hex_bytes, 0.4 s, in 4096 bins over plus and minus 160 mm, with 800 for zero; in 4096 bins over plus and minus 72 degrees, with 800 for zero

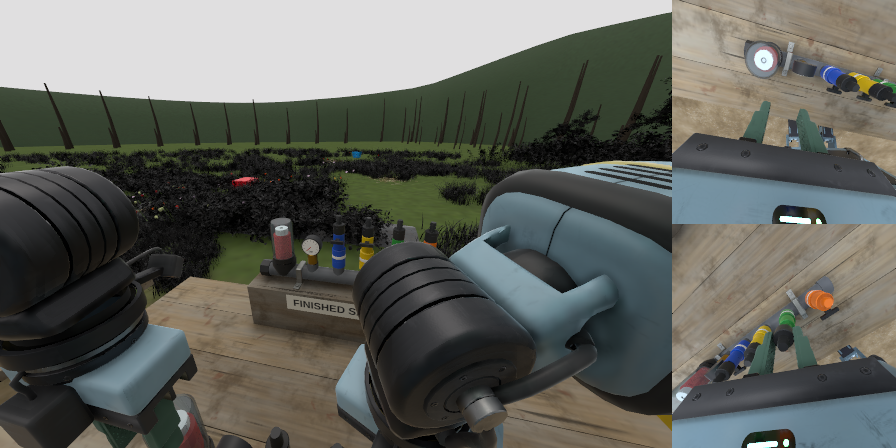R 66 304 119, 8 99 11, 82 0 -57, 26. L -177 261 121, 0 100 0, 98 0 -20, 38. Base. Camera 501, 0 37 93, 100 0 0

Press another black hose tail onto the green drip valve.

7D682E8F7800800800FFF800800800800800800A70800800800
